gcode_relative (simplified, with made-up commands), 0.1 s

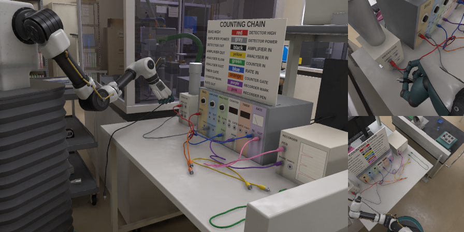R 578 -348 925, 55 29 -78, -8 -92 -39, 1, tips 17 34 106, 24 57 108, 6 45 62, -10 42 56, -22 42 51. Base. Camera -703 -1078 1266, 85 45 -27, 47 -88 3

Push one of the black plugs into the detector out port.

G91 G1 X4.7 Y-12.1 Z-5.7 A0.6 B-0.1 C-5.5 S0.0
M100 (thumb) 0.3 -1.4 1.1
